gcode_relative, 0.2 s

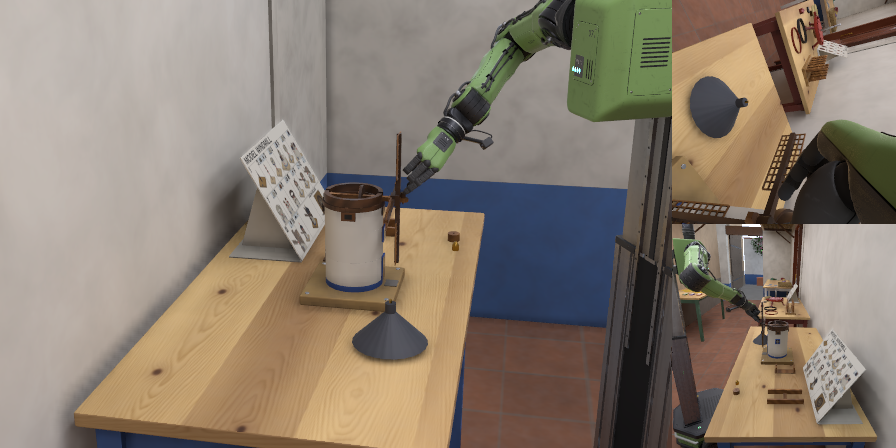R 363 -286 1063, 55 -33 -77, 50 87 -1, 13, tips 15 27 125, 15 67 125, 7 44 74, -10 40 66. Base. Camera 991 1481 1643, -24 -91 -34, -97 25 0

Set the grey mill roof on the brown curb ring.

G91 G1 X-3.9 Y3.6 Z5.8 A-0.8 B0.6 C-0.6 S13.2
